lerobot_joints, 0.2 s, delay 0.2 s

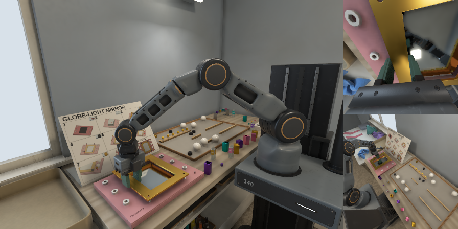R joints 40 49 80 0 52 49, 478 -349 55, 0 0 -100, -100 -1 0, 36. Torso joints 498. Base. Camera 766 179 450, -66 -70 -25, -72 69 -3
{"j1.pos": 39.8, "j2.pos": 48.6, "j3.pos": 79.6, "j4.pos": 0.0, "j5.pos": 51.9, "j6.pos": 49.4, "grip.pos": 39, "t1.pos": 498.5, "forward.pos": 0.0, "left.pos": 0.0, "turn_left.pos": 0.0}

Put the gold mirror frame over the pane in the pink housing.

{"j1.pos": 39.8, "j2.pos": 48.5, "j3.pos": 80.0, "j4.pos": 0.3, "j5.pos": 52.3, "j6.pos": 49.1, "grip.pos": 0, "t1.pos": 498.4, "forward.pos": 0.0, "left.pos": 0.0, "turn_left.pos": 0.0}
